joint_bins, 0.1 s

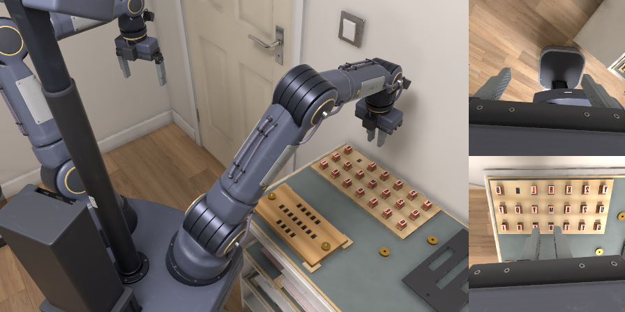R joints 16 24 -10 76 -16 61 5, 509 -465 210, 16 -8 -98, -43 -90 0, 20. L joints -17 10 2 91 -19 87 21, 405 186 332, 0 0 -100, 0 -100 0, 110. Torso joints 503. Base. Camera -423 -508 984, 65 33 -68, 41 -91 -5

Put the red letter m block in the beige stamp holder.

126 133 123 126 130 127 150 68 128 128 128 128 128 128 128 255 128 128 128 128
